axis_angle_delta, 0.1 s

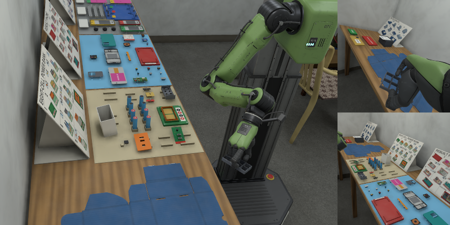R 481 -363 142, 23 0 -97, 61 -78 14, 25, tips 16 20 107, 16 75 109, 7 45 63, -11 43 55. Base. Camera 1231 -809 922, -79 19 -59, 17 98 10

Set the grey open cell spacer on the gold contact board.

position: -0.1 0.0 0.1; rotation: 0.74 -0.30 0.60 0.2; gripper: 1.1; thumb: 0.0 0.8 -0.2; index: 0.1 -0.9 -0.3; middle: 0.0 0.0 0.0; ring: 0.0 0.0 0.0
base: -3.8 0.2 -6.9
